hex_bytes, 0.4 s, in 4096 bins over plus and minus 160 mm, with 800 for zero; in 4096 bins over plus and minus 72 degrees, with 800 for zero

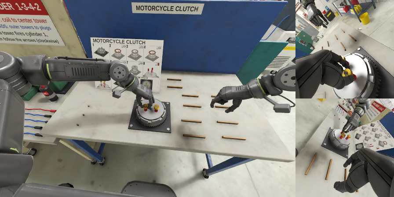R 287 356 264, 0 100 0, -90 0 44, 27, tips 13 12 105, 12 66 105, 5 37 62, -8 34 55, -18 33 50. L -13 410 320, 0 100 0, -99 0 10, 15, tips 19 -27 104, 21 -56 106, 3 -54 105, -8 -35 48, -18 -34 44. Base. Camera 508, 0 75 66, 100 0 0

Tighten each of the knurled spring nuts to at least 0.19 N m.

800800800800800800AAE8008008008008008008008008008008008008008008007FC805805800800800BB881486680B8077A38047F97A5808800800800800800800800800800
